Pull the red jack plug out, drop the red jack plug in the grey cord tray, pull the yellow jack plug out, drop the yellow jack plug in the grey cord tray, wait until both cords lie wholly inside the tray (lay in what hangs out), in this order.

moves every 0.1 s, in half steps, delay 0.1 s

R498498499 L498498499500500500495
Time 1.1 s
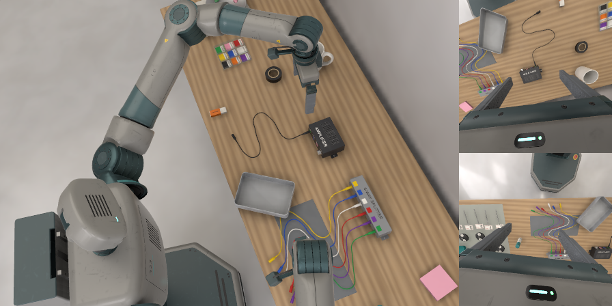C564 R515808306500600500482500598128e506753223 L522810446500600500482500598128e442755474

R497498496 L501502489
R499498493 L510508474500498500487
R499498486 L524518449
R501500478 L539528426500496500488
R504500468 L551538405500494500500
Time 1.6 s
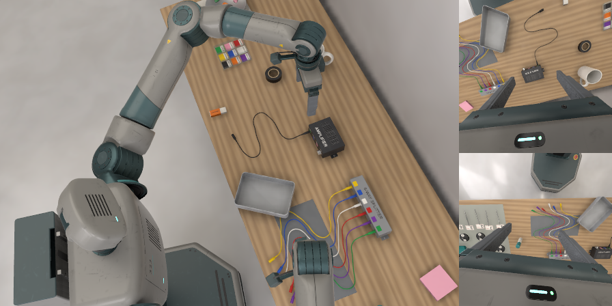C564 R515808305500600500482500598128e506754221 L525812440500600500481500598101e446755471

R507500458 L556544391500494500488e581504444
R507498449 L558548386501492498500e585506437
R508498445 L559548384501492498488e586508431
R508498440 L560548383499492497500e586514427
R509498439 L560550383498494499488e587518420
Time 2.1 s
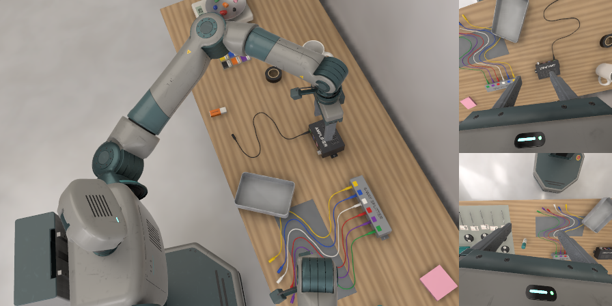C564 R517808295500600500482500598128e502756213 L537822417499600500475499597077e463756459

R509498439 L560550383498494499500
R508498440 L559550384500494500488
R508498440 L559548384501492498500
R508498440 L559548384499492497489
R509498443 L558552388499494497500
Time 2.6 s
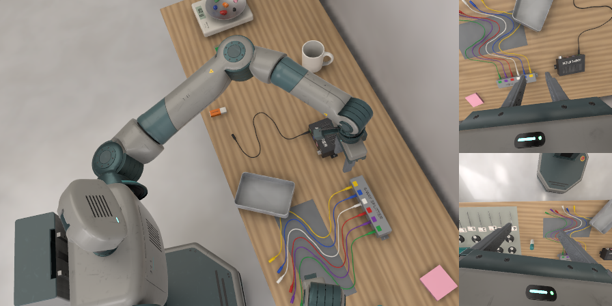C564 R519808282500600500482500598128e496759203 L550833393499600500471499596042e479761440

R509498446e475510463 L556558394499494497492
R507498454 L552570403499494497500
R505498462 L546580413
R502498471 L535592433499496497500
R501498482 L524602452e530558441
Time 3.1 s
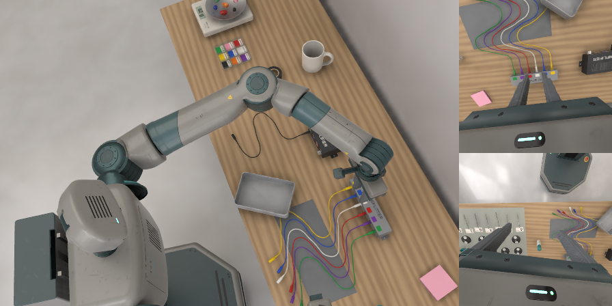C564 R521808273500600500482500598128e491761196 L561848373500600500467500594034e491770422

R499498490 L514596471e524556456
L505580487500498500497
L500552496
L497528501
L497510501499500497500
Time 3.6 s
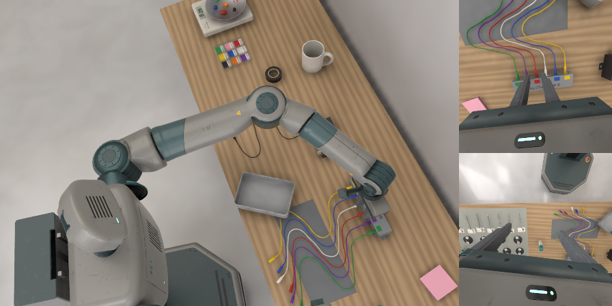C564 R521808271500600500482500598128e490761195 L563863369499600500466499594031e494778416

hold
hold
hold
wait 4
R496496503 L496496503
R495494504 L495494504
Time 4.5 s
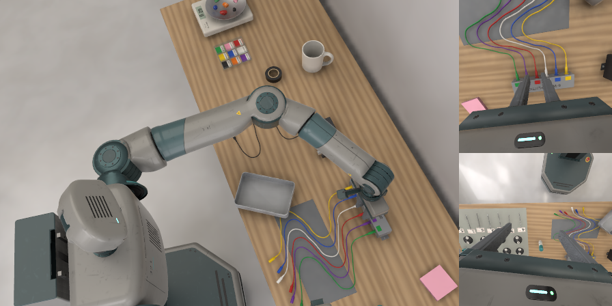C564 R521808271500600500482500598128e490761195 L563863369500600500466500594031e493779417

hold
R495496504
hold
hold
hold
L497514501500500500495
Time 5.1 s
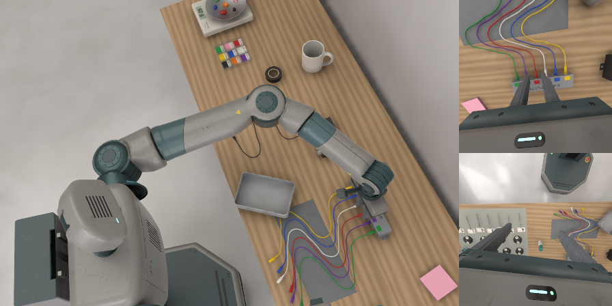C564 R521807272500600500482500598128e490761196 L562863370500600500466500594031e493778418

L499532502500500500493
L498550503
R497498501 L500558504
L498558503
L499550502
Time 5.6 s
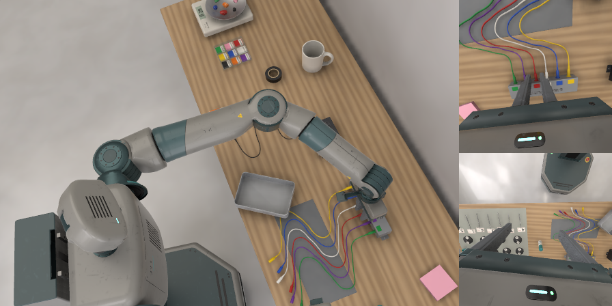C564 R521807272500600500482500598128e490761195 L563872370500600500466500594024e494784416

L497534501
hold
hold
L497500501500500500476
hold
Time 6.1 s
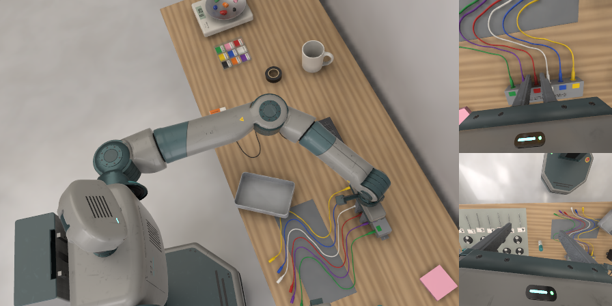C564 R521807271500600500482500598128e490761195 L563877370500600500466500594021e494787416

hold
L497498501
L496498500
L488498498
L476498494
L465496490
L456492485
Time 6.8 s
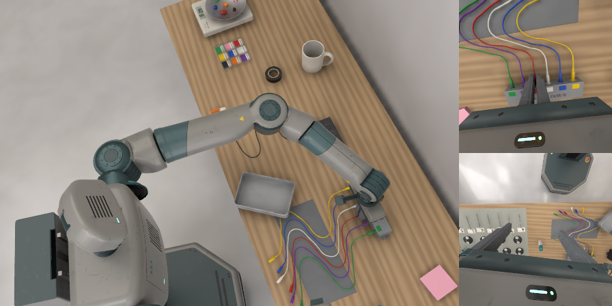C564 R521808272500600500482500598128e490761195 L562877370501600500466500594007e494786418

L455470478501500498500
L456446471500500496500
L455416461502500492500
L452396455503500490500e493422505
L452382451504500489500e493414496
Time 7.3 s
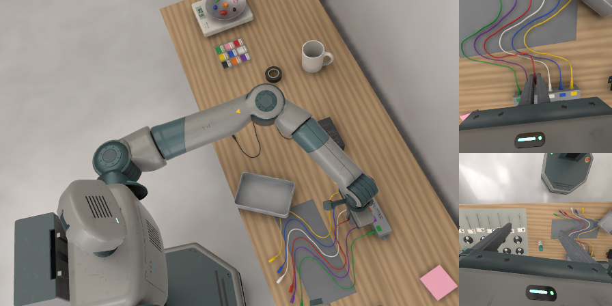C564 R521807271500600500482500598128e490761195 L553868363504600501466500594008e492776421

L450378450504500489500e491412491
L449378447504500489500e489414487
L449378447503500490500e487416482
L451378448503500490500
L450376450504500489500
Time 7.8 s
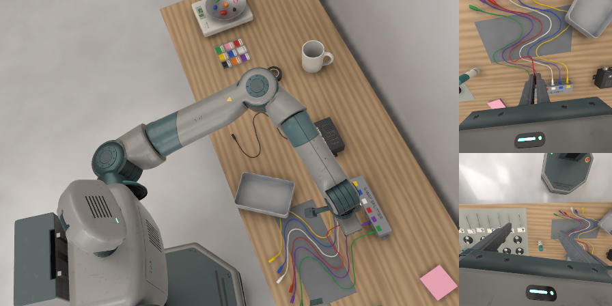C564 R521807271500600500482500598128e490761195 L543843353513599504466500594007e489757420

L450376450504500489500
L450376450506500490500
L451378448506500490500
L451378448504500489500e476416457
L452382451504500489500e471418457
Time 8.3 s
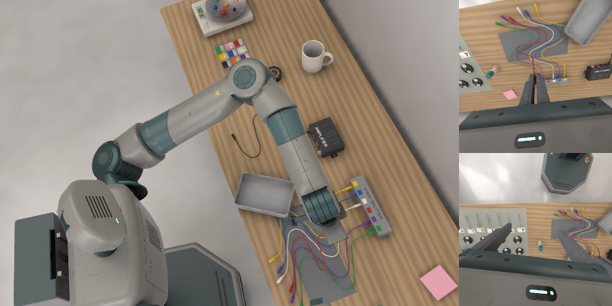C564 R521807271500600500482500598128e490761196 L534818342521598508466500594007e484740413

L453388453504500489500
L461408463
L470430472503500495500
L484458484502500497500
hold
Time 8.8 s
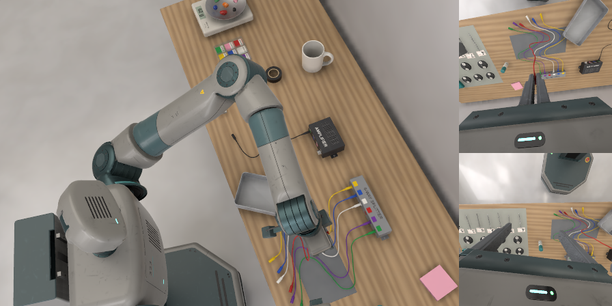C564 R521807271500600500482500598128e491761196 L526798333527596510466500594007e479728406

hold
hold
L496498503
hold
hold
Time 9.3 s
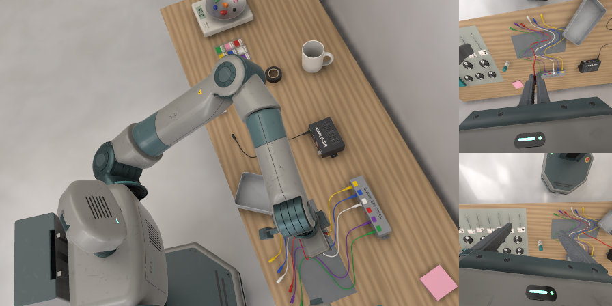C564 R521807272500600500482500598128e491761196 L526797333528596510466500594007e479727406

hold
hold
hold
hold
hold
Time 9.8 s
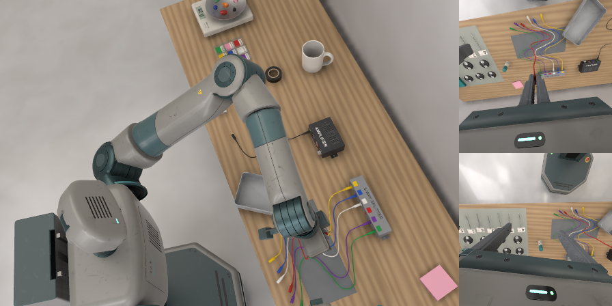C564 R521807271500600500482500598128e491761196 L526797333528596510466500594007e479727406

hold
L491484495
L484466487500500496500
L473434474502500492500
L461408463504500489500
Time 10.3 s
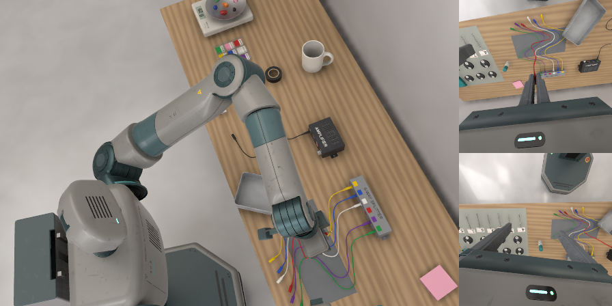C564 R521807272500600500482500598128e491761196 L525794331529595510466500594007e477725404

L453386453505500487500e457432449
L450376450505500487500e451426443
L452372451505500487500e448428441
L455370457505500487500e447436443
L464372466503498490500e450446450
